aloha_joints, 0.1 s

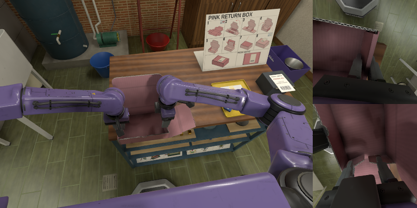R joints 62 40 102 115 -75 -109 17, 416 -87 896, 0 7 -100, 100 0 0, 60. L joints 99 31 58 111 -71 -78 100, 422 113 859, 0 8 -100, 0 100 8, 20. Torso joints 785. Base. Head -9 57. Camera 117 -9 1488, 54 -8 -84, -15 -99 0
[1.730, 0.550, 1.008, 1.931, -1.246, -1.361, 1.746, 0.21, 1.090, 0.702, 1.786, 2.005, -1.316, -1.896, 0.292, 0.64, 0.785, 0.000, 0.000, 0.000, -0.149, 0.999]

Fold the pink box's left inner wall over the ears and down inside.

[1.734, 0.520, 1.002, 1.916, -1.229, -1.383, 1.765, 0.00, 1.083, 0.702, 1.788, 1.996, -1.320, -1.889, 0.279, 0.64, 0.785, 0.000, 0.000, 0.000, -0.148, 0.999]
